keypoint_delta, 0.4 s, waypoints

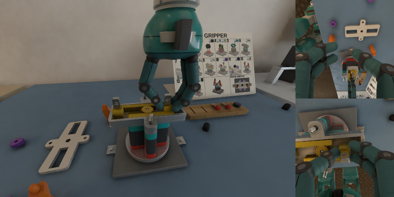R 40 117 182, 2 100 -2, 99 -1 11, 12, tips 0 -15 145, 12 15 146, -12 14 146. L -285 26 97, 30 95 5, -9 -3 100, 23, tips 0 20 146, 12 -19 147, -12 -19 147. Base. Head -9 30. Camera 249, 0 51 86, 100 0 0

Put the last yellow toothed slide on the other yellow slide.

R499500500492501500511501502t500496500i500505500m500505500 L500500500500500495500500504t500500500i500500500m500500500 B500500500 E501500
